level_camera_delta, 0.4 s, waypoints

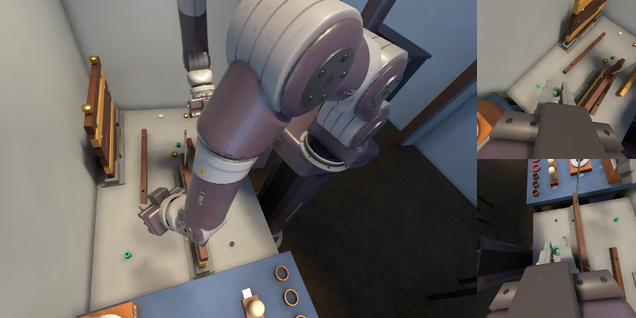R 12 477 452, 31 73 -61, -92 7 -38, 18. L -117 508 241, -55 73 40, 63 5 77, 18. Base. Camera 1522, 15 76 63, 98 -19 0

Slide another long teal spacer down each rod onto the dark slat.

R420460524501528509494 L614430488502509494494 B500500500
